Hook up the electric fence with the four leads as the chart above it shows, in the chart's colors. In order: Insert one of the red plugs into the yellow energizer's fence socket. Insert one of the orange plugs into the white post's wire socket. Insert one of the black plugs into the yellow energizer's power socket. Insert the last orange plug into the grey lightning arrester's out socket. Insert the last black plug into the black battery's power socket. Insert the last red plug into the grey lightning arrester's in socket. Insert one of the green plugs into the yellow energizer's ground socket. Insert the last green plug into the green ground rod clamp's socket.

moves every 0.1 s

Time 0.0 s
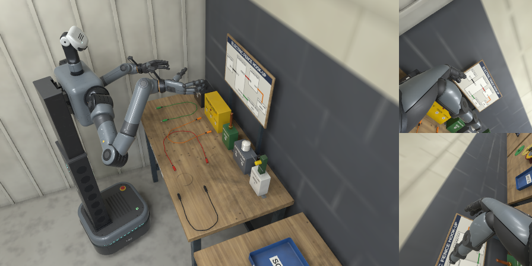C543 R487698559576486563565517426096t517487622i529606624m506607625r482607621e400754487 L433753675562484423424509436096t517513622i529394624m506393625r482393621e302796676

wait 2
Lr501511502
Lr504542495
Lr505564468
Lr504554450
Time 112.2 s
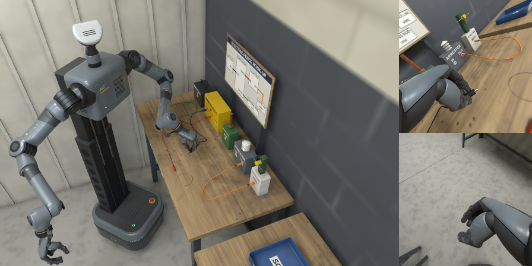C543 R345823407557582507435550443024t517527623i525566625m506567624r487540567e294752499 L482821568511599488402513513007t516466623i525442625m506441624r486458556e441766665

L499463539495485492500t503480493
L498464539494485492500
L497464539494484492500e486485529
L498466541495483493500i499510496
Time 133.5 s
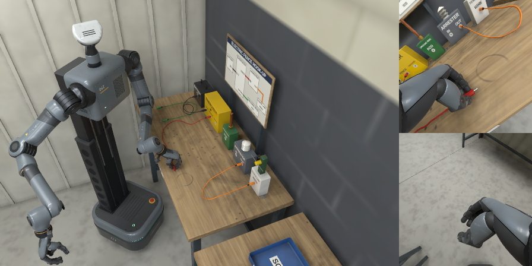C543 R345823407557582507435550443024t517527623i525566625m506567624r487540567e294752499 L457843549500600495404498471007t516465623i525441624m506441624r487460564e412787633

Lr500500497
hold
Lr500500497
L501501501
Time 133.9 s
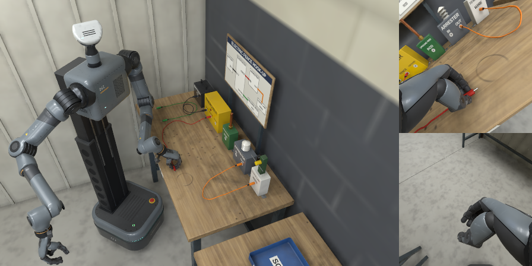C543 R345823407557582507435550443024t517527623i525566625m506567624r487540567e294752499 L457843549500600495404498471007t516464623i525441624m506441623r487460561e413787633

L502491501500499500500
L504480502498497499500r500499498
L509475502494493496500
L514476502491489494500
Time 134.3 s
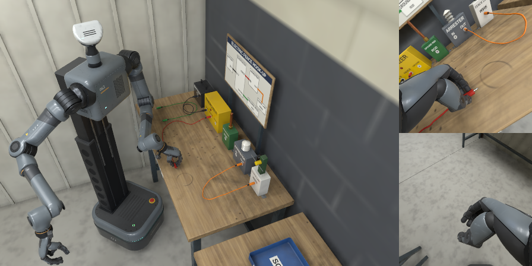C543 R345823407556582507435550443024t517527623i525566625m506567624r487540567e294752499 L459836550502600492406499466007t516464623i525441624m506441624r487459558e412788633

L516478502489487493500r500499499
L517479502488486493500
L517479503488486493500e500500502
L517480502489486493500
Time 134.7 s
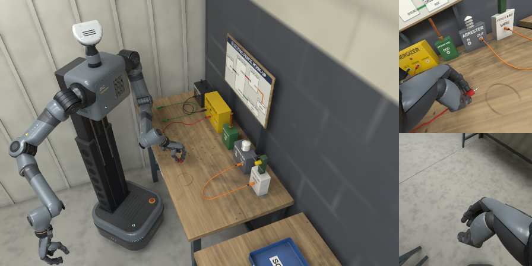C543 R345823407557582507435550443024t517527623i525566625m506567624r487540567e294752499 L466827550515596476415500448007t516464623i525441624m506441624r487458557e411788635

L519481502490486494500
L520484502491485495500
L522488502491484497500
L523492502492483499500
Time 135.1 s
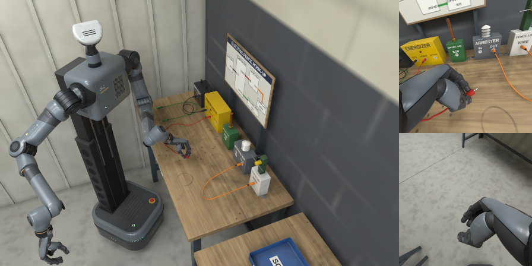C543 R345823407557582507435550443024t517527623i525566625m506567624r487540567e294752499 L476820551528590468429497430007t516464623i525441624m506441624r487458557e411788631

L524495501493482501500
L525496501494482502500
L526498502494483502500
L526499502493483503500e512495480
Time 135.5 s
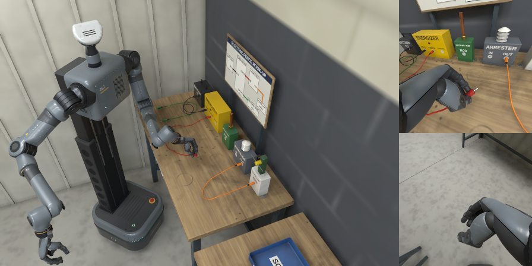C543 R345823407557582507435550443024t517527623i525566625m506567624r487540567e294752499 L487818551534588467450487414007t516464623i525441624m506441624r487458557e413786622

L525501501493483504500e513493480
L525502502493483505500e518491483
L525503502493483506500e522490486
L526504502492484507500e521490487
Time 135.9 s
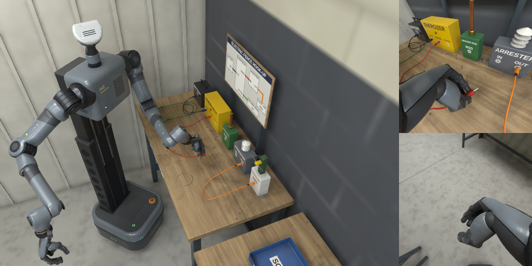C543 R345823407557582507435550443024t517527623i525566625m506567624r487540567e294752499 L497819552536587467474475407007t516464623i525441624m506441624r487458557e420783615

L525506502491486507500e521490491
L523508503490487508500e520490494
L522510504488488509500
L520511503487489509500
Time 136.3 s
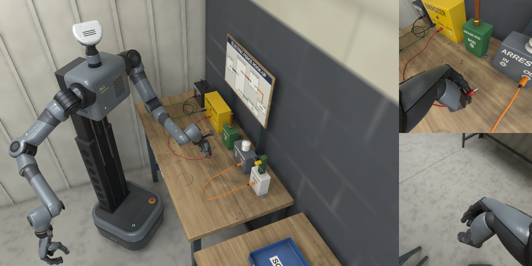C543 R345823407557582507435550443024t517527623i525566625m506567624r487540567e294752499 L508822552532586460497459409006t516464623i525441624m506441624r487458557e428779611

L519512503487490509500
L519512503486491509500
L519512503486491509500
L518512503487491508500
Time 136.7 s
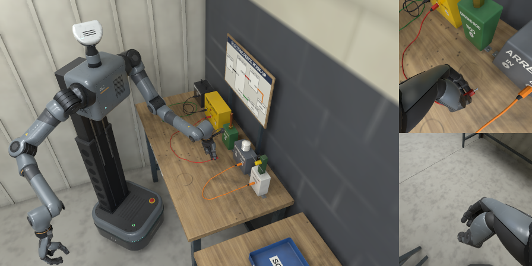C543 R345823407557582507435550443024t517527623i525566625m506567624r487540567e294752499 L516828553527581447517442420006t516464623i525441624m506441624r487458557e433775608

L515509503489493507500t507464481m500518490r500499499
L510507503492495505500
L505503501
hold
